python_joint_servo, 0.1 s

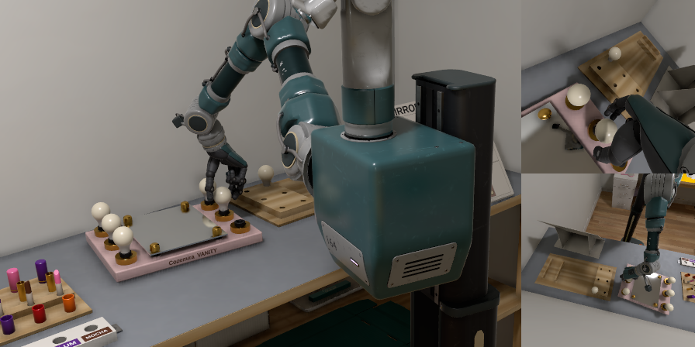R joints 16 130 -79 94 115 -52 118, 93 -680 91, 23 11 -97, -87 -42 -25, 58, tips 15 10 124, 24 83 126, 6 83 126, -10 39 64, -21 39 58. Torso joints 628. Base. Camera 510 845 677, -31 -90 -32, -94 34 -7
arm.servo_j([0.279, 2.270, -1.377, 1.641, 2.013, -0.907, 2.068])
arm.gripper.move(0.058)
arm.move_thumb(0.015, 0.010, 0.124)
arm.move_index(0.024, 0.083, 0.126)
arm.move_middle(0.006, 0.083, 0.126)
arm.move_ring(-0.010, 0.039, 0.064)
arm.move_little(-0.021, 0.039, 0.058)
torso.move(0.628)
base.move(0.000, 0.000, 0.000)

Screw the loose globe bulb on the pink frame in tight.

arm.servo_j([0.386, 2.313, -1.450, 1.720, 1.839, -0.729, 1.703])
arm.move_thumb(0.016, 0.010, 0.124)
arm.move_index(0.023, 0.083, 0.126)
arm.move_ring(-0.010, 0.040, 0.066)
arm.move_little(-0.021, 0.038, 0.059)
